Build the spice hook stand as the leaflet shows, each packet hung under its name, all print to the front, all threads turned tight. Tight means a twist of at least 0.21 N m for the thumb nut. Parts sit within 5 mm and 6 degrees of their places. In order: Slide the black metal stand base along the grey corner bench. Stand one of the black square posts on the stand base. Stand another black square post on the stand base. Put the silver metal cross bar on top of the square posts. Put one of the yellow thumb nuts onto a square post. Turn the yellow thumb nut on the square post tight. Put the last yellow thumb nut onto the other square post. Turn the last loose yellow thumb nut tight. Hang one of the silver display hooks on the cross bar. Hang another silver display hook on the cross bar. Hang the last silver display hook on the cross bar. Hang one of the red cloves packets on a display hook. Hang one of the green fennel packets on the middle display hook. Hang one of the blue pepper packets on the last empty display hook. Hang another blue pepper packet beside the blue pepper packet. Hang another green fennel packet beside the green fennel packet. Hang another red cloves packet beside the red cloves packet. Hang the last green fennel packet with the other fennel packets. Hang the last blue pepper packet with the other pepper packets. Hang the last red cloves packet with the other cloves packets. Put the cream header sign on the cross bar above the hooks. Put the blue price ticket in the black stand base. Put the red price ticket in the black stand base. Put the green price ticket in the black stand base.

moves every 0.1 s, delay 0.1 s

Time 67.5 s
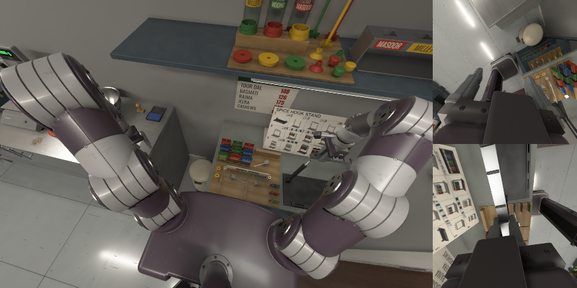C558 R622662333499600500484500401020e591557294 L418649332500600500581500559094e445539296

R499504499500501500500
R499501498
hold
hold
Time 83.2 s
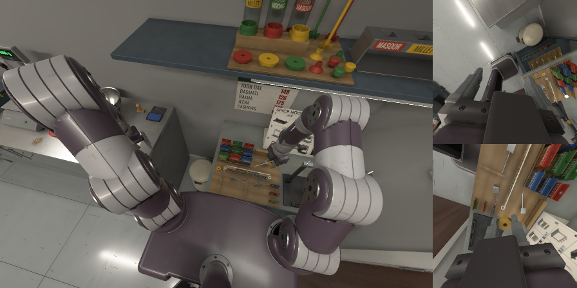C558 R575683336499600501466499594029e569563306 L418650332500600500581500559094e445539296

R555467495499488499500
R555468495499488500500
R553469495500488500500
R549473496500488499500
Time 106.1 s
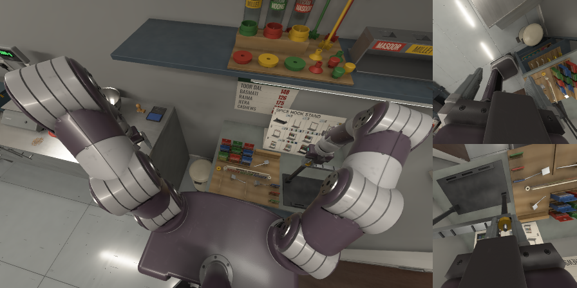C558 R613677333500600501404500527029e590563299 L418650332500600500581500559094e446540296

R500500498500502500500
hold
R500500499500496500500
R500500499500477500500
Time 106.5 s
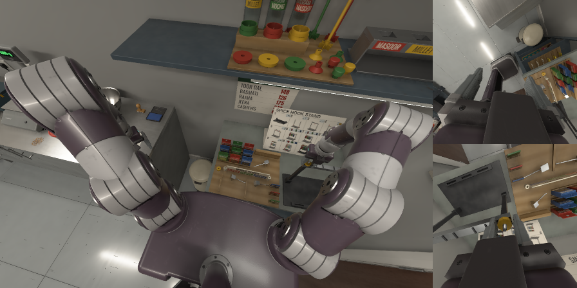C558 R613677333500600501405500530036e590563299 L418650332500600500581500559094e446540296

R499500499500457500500
R500500499500448500500
R500500499500446500500
R501500500500446500500
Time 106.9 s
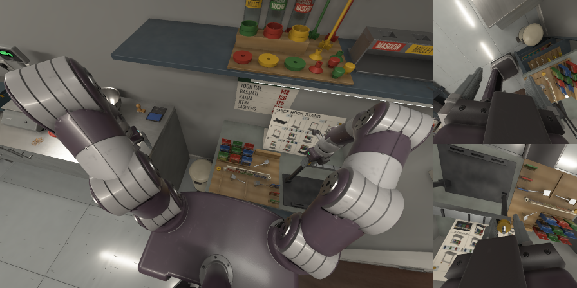C558 R613677333500600501405501469036e590563299 L418650332500600500581500559094e446540296

R500500500500447500500
R500500500500447500500
R499500499500447500500
R499500499500447500500
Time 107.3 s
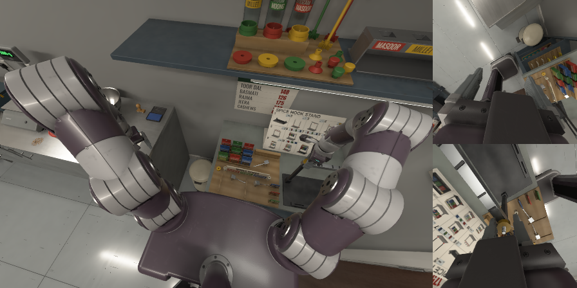C558 R613677333501600501457501410036e589563299 L418650332500600500581500559094e445540296

R499500499500447500500
R500499499500447500500
R500499498500447500500
R500499498500448500500
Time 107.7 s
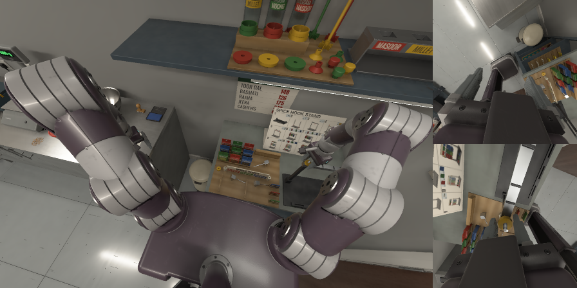C558 R613677333500600501535500406036e590564299 L418650332500600500581500559094e446540295

R500499499500448500500
R501499500500447500500
R502499502501447499500
R502499506501447499500
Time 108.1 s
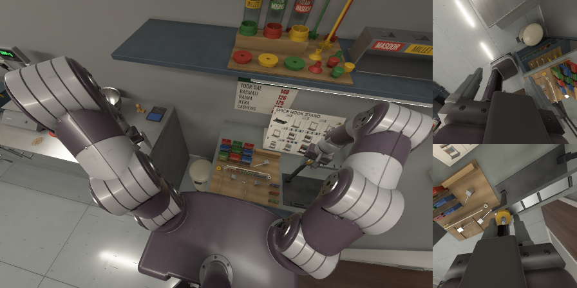C558 R613677332500600500591500459037e590564300 L418650332500600500581500559094e446540297

R501499507501446500500
R500500508501446500500
R500500507502446499500
R499501506501446500500
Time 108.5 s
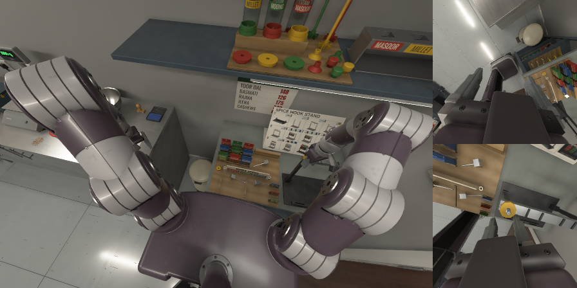C558 R613677333500600500593500537037e589563300 L418650332500600500581500559094e445540297

R497501505501449500500
R496501506501463500500
R496500506501480500465
R495500506
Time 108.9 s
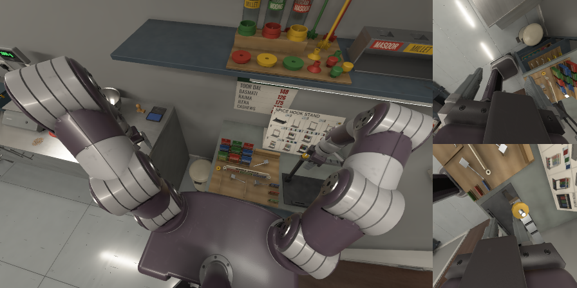C558 R614677333501600500555499584034e589563300 L418650332500600500581500559094e444540297

hold
hold
hold
hold
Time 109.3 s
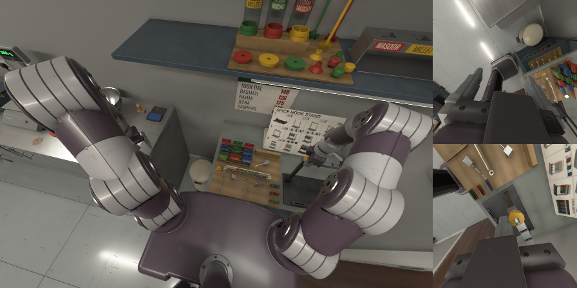C558 R613678332500600500551500586000e590564300 L418650332500600500581500559094e446540296

R502497504501500500500
R502497503
hold
hold
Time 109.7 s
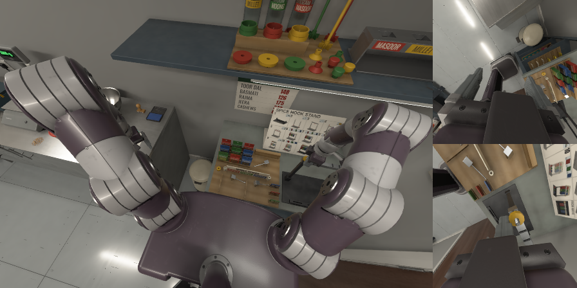C558 R613678332500600500550500586000e589564300 L418650332500600500581500559094e445540296

R502490503
R502482503501501499540
R502474505502501499540
R502470508502501499540
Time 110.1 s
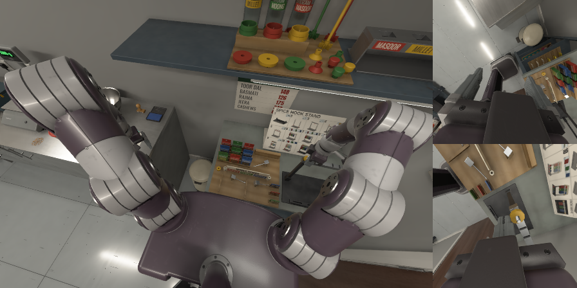C558 R612674332500600499550501586019e589562298 L418650332500600500581500559094e445540296

R503477512502501500510
R502490513
R502497508501500500500
R501499502
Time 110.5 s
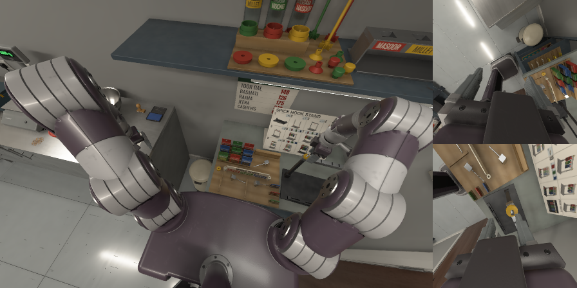C558 R614666337500600502551499586046e587558297 L418650332500600500581500559094e446540296

hold
hold
hold
hold
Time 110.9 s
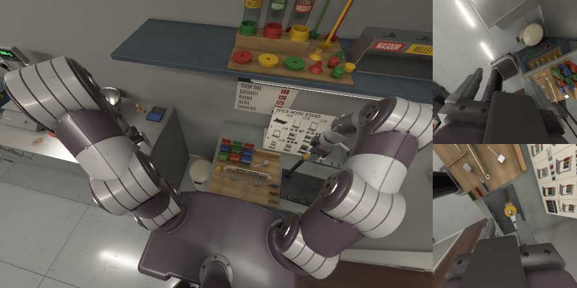C558 R614666337500600502551498586046e587558297 L418650332500600500581500559094e445540295

R500502505500502500500
R500505511499504500500
R500509510499504500500
R500512506
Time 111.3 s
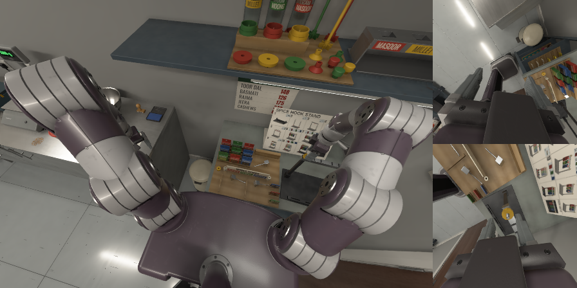C558 R614668341500600501554499584046e587560299 L418650332500600500581500559094e446540296

R500513502501501500500
R500514499
R500512498
R500510499500500500500
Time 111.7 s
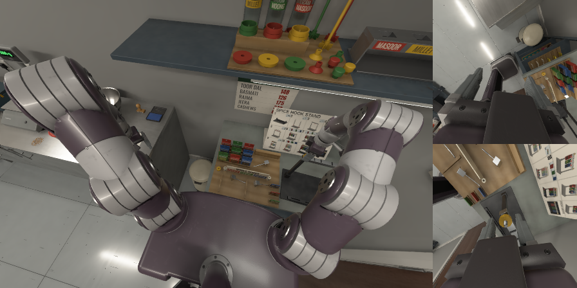C558 R614674342500600501555499583046e588565302 L418650332500600500581500559094e445540295

R500505499
R500501499
hold
R500499498500500500460
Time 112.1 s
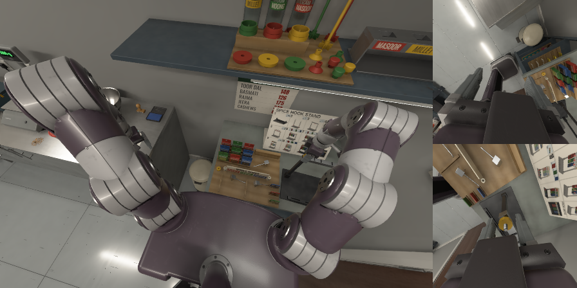C558 R614676342500600501555499583046e589567303 L418650332500600500581500559094e445540295

R500499498500500500460
R500499499500500500465
hold
hold
hold
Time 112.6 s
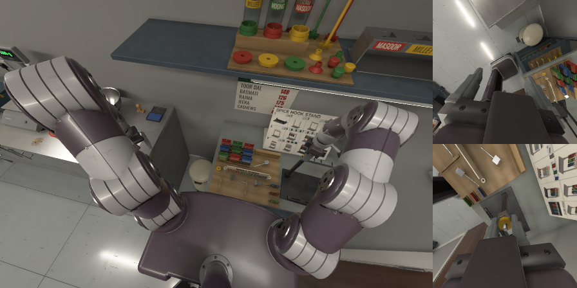C558 R614676342500600501555499583029e589567303 L418650332500600500581500559094e445540295

R500499499500505500500
R500499499500510500500
R499499499500511500500
R499499498500511500500
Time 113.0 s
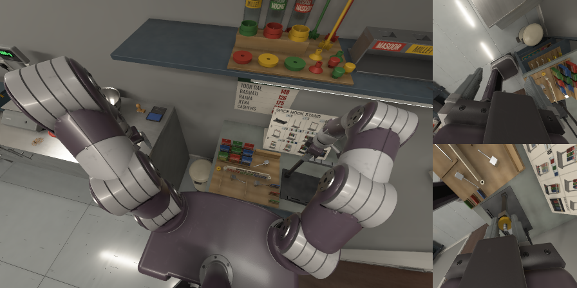C558 R614676342500600501563499578029e589567303 L418650332500600500581500559094e445540295

R500499498500512500500
R500499498500512501500
R500499499500511501500
R499499499500511500500
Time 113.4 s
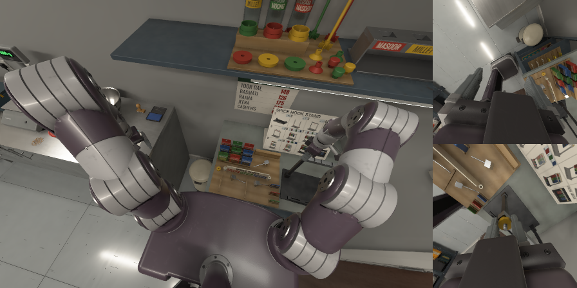C558 R614676342500600501576499565029e589567303 L418650332500600500581500559094e445540295

R499499499500512500500
R499499498500514500500
R500499498500515501500
R500499499500515501500
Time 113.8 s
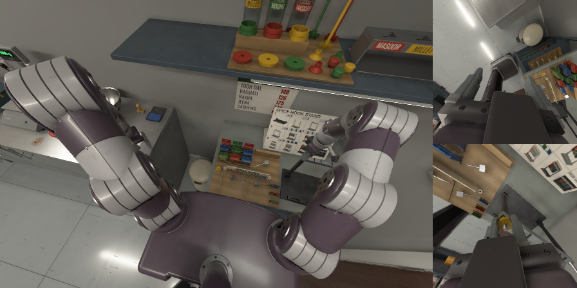C558 R614676342500600501587499549029e589566303 L418650332500600500581500559094e445540295

R500499499500517500500
R499499499500518500500
R499499498500518501500
R499499498500518501500
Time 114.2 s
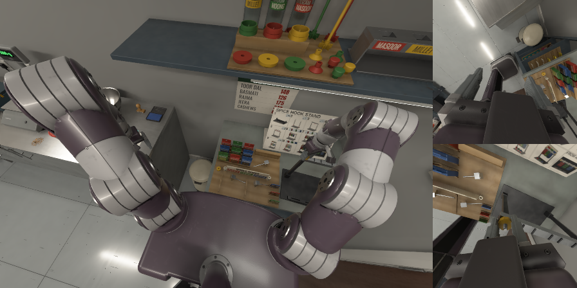C558 R614676342501600501597499525029e589566303 L418650332500600500581500559094e445540295

R499499499500518501500
R499499499500518501500
R499499499500518501500
R499499499500518501500
